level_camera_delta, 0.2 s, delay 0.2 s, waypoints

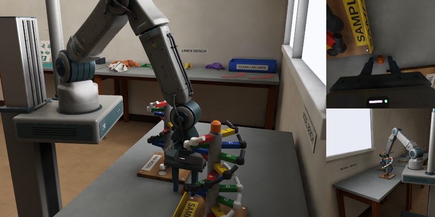R 60 457 740, 0 100 0, -92 0 39, 43. Base. Camera 1253, 0 28 96, 100 1 0

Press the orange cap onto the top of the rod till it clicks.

R500500500500501500457 B500500499
